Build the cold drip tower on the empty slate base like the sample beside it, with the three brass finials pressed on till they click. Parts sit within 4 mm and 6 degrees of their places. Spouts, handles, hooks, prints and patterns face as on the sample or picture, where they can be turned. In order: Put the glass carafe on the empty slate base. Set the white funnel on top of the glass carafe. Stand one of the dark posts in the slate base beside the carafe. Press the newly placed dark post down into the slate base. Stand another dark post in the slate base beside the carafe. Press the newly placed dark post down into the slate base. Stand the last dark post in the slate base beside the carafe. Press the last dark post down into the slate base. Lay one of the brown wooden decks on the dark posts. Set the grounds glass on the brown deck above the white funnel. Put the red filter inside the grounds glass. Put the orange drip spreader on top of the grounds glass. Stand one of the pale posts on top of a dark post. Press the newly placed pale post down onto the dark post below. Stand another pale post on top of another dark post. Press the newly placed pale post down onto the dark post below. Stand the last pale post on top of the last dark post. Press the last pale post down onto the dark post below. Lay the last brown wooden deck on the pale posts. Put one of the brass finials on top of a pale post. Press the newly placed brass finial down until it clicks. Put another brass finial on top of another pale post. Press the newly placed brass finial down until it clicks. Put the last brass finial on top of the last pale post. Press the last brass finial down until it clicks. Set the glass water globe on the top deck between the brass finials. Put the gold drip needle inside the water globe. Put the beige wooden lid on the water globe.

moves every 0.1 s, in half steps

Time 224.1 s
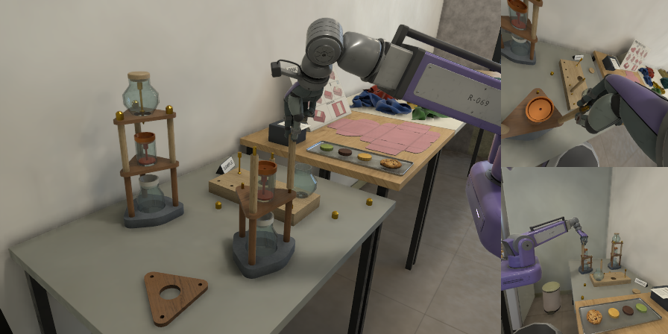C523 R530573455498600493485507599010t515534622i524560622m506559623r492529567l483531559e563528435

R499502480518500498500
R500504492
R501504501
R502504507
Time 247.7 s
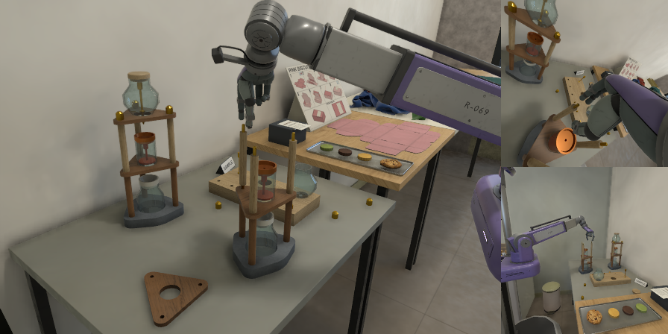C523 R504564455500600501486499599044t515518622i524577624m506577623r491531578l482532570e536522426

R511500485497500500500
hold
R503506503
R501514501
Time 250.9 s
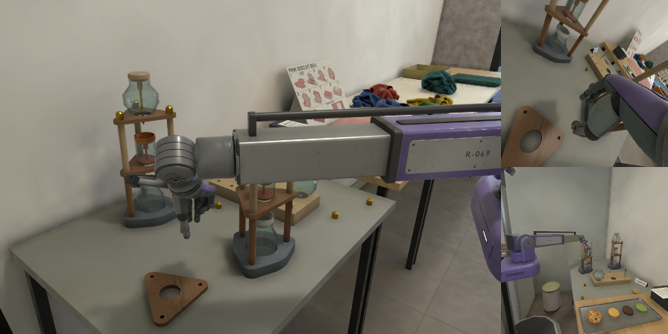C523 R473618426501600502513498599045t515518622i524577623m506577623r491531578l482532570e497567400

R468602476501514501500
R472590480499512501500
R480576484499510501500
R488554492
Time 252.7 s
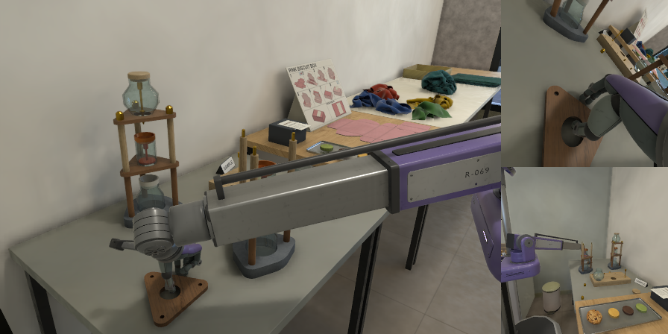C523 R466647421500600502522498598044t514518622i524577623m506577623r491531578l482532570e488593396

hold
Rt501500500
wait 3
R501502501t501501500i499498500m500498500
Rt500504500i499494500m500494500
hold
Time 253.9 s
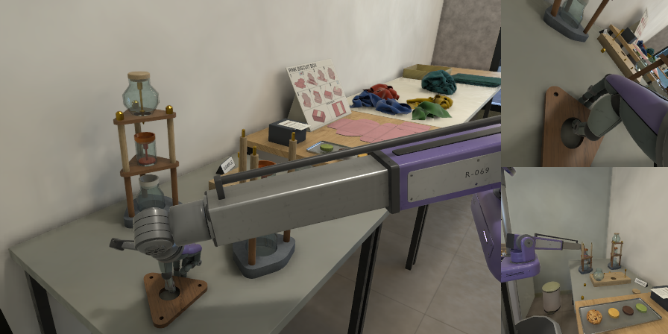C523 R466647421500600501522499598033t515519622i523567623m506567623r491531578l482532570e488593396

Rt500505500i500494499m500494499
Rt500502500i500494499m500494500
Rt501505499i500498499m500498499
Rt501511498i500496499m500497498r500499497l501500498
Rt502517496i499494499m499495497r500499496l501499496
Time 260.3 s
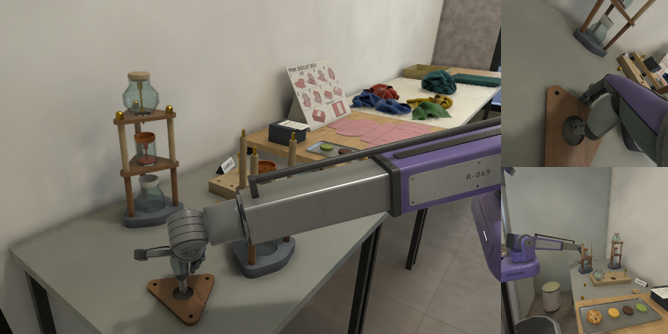C523 R469647420499600502482498598037t515520622i524572623m506572623r491532579l482532570e502592396

Rt500504500i500496500m500495500
Rt500504500i500495500m500495500
Rt500505500i500495500m500495500
Ri500495500m500495500
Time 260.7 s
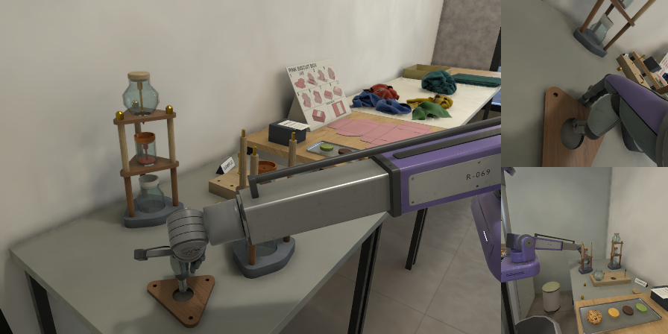C523 R469647420499600502482498598030t515521622i524566623m506566623r491532579l482532570e502592396

R501502501t500501500i500498500m500499500
Rt501507498i499498499m500497498r500499498l501500500
Rt501513497i499495499m500495497r500499496l501499496
Rt502517496i499493498m500493497l502499496
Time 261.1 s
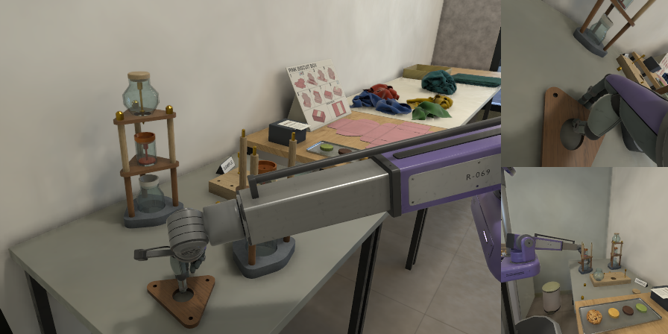C523 R469647420499600502482498598028t515522622i523565623m506565623r491531577l482532569e502592396

Rt501515497r500499496l502499496
Rt501515497m500493498r500499496l502500496
Rr500499496l501499496
Rr500499496l501499496
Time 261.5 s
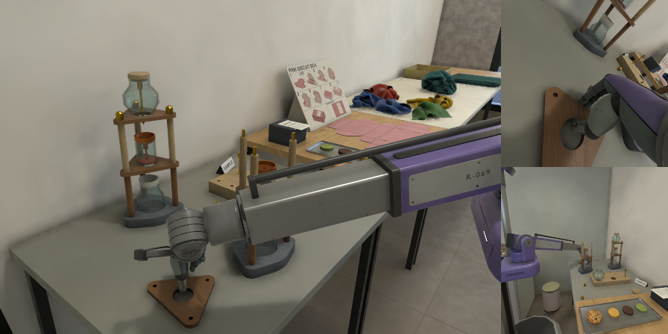C523 R469647420499600502482498598027t515523622i524565623m507565623r492530573l484531563e502592396

Rr500499496l500499496
hold
Rr500499496l500500498
R501498501
R501490501r500500496l500501499
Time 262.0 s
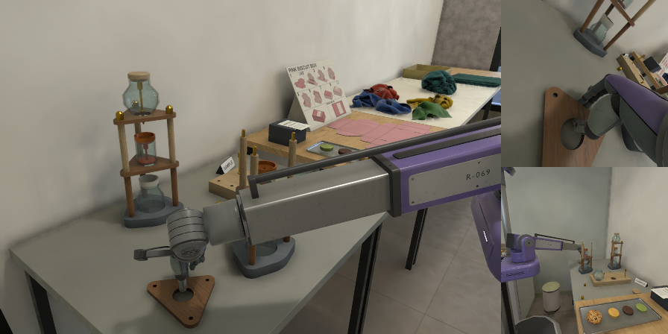C523 R469647420499600502482498598027t515523622i524565623m507565623r492528568l483530558e502592396

R501482501
R501474501
R501472501t502515496r500500497l501500500
R501476501
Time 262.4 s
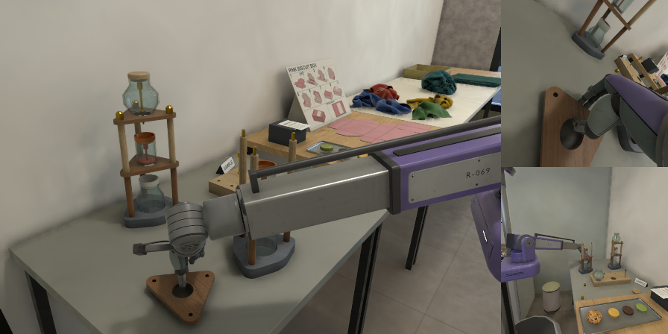C523 R469643420499600502482497598027t515523622i524565623m507565623r492529566l483531557e502589396

R501482501
hold
hold
hold
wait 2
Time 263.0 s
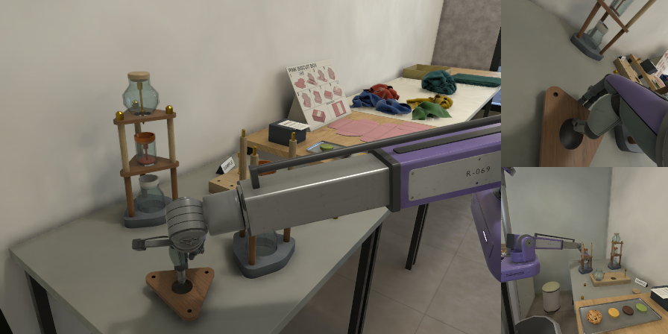C523 R469642420499600503482497598027t515523622i524565623m507565623r492528565l484531557e502588396

R504484501499496501500
R506466503499492501500
R509438502500482500500
R510418501500474500500
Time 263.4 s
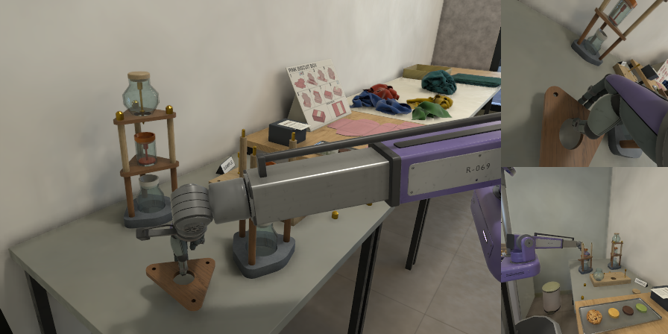C523 R469634420499600502474498596027t515523622i524565623m507565623r492528565l484531557e505582397

R513400501500466500500
R514392502500464500500
R513386504500462500500
R513384504499460499500
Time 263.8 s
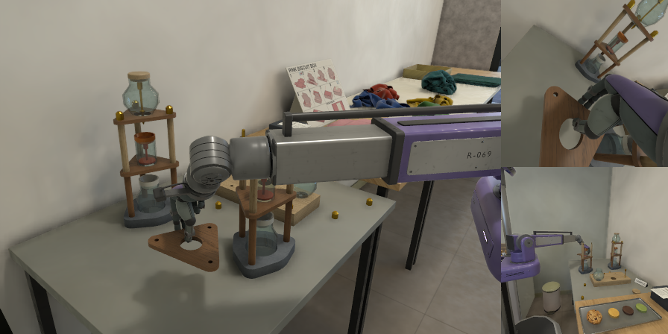C523 R472612421499600502450498587027t515523622i524565623m507565623r492528565l484531557e513565400

R513384504500458500500
R516384504500458500500
R517384505499460501500
R517384505497462500500
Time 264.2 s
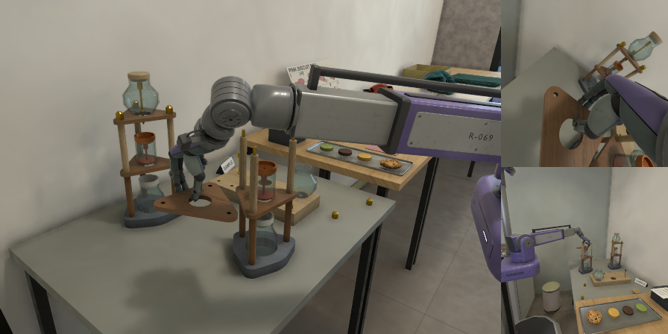C523 R474589421498600501428498569027t515523622i524565623m507565623r492528565l484531557e522545406

R517390505499464499500t500516496r500500497
R517394508500464500500
R523400513500464500500
R528402517499462499500
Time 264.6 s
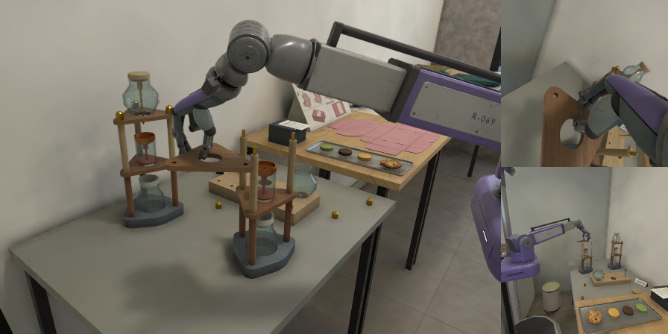C523 R478568423499600501413498549027t514523622i524565623m507565623r492528564l484531556e528527412

R532420524500466497500
R537438531500468497500
R547454541500468497500
R557464550500464497500
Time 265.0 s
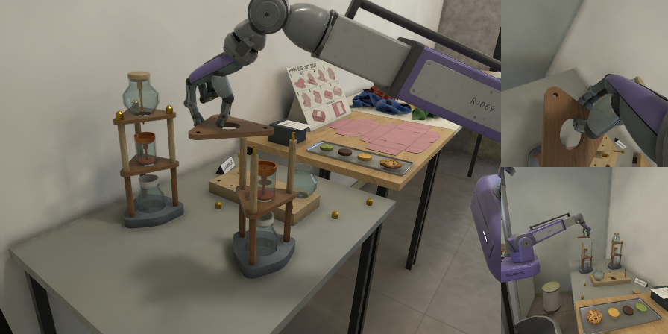C523 R486556429500600501404500527027t514523622i524565623m507565623r492528564l484531556e536516422

R563478558501462499500
R562492560501462499500
R554508553499462499500
R546520545499464499500
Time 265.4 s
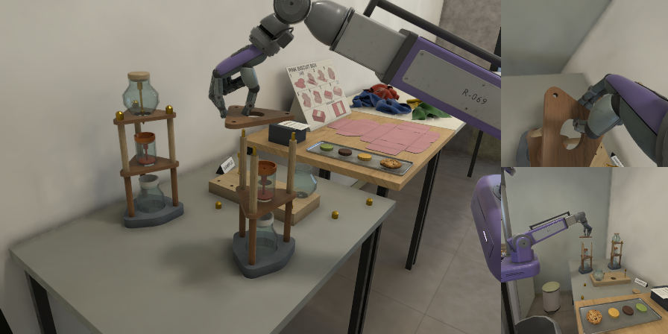C523 R497556440501600501400501500027t514523622i524565623m507565623r492528564l484531556e547515437

R538532538501464499500
R535540533501464499500
R525540523501474499500t502515496m499492497l500500501
R515532514500486500500
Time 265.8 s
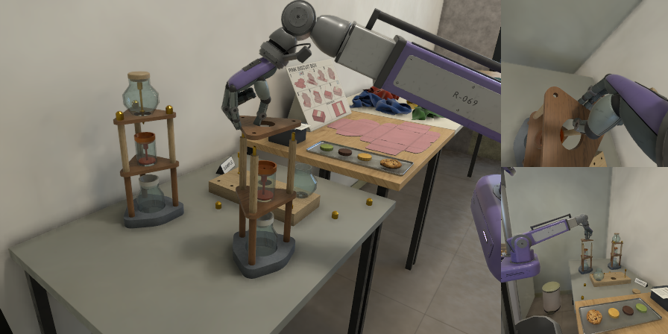C523 R503564445501600502402501480027t515523622i524565623m506565623r492528564l483531556e552521447

R506516505500494500500
R501504501
hold
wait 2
R501502501
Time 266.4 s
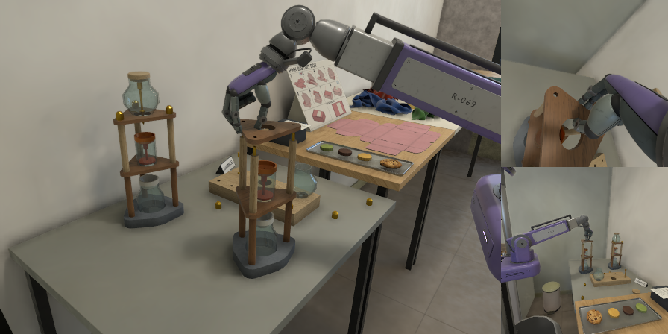C523 R503565446501600502402501478027t515523622i524565623m506565623r492528564l483531556e552523448

R501506501500500497500
R503510500
R503508500
R501508501501500499500
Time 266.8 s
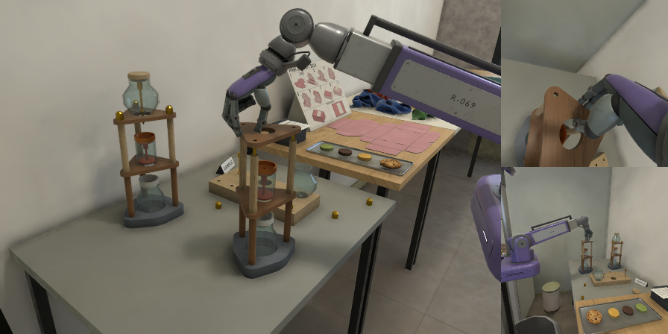C523 R503567446502600502402502478027t515523622i524565623m506565623r492528564l483531556e552525448

R499508501
R500508500
R504504498
hold
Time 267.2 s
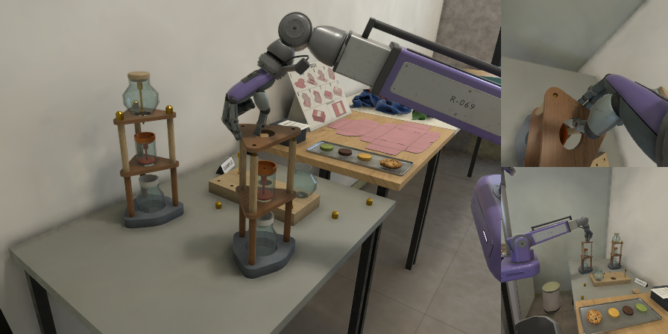C523 R503569445503600502402503478027t515523622i524565623m506565623r492528564l483531556e551526447

R504500504
hold
R501500501
hold
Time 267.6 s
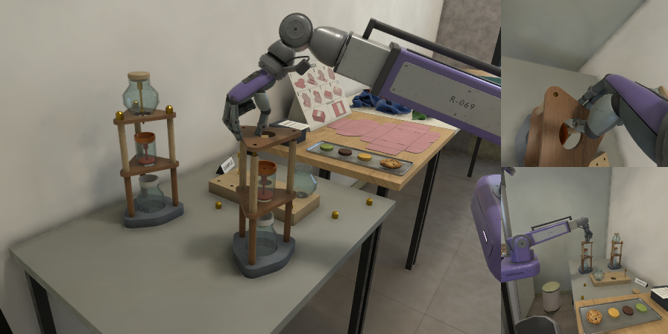C523 R503569446503600502402503478027t515523622i524565623m506565623r492528564l483531556e551526448

hold
hold
R501504501
R501512501500502500500
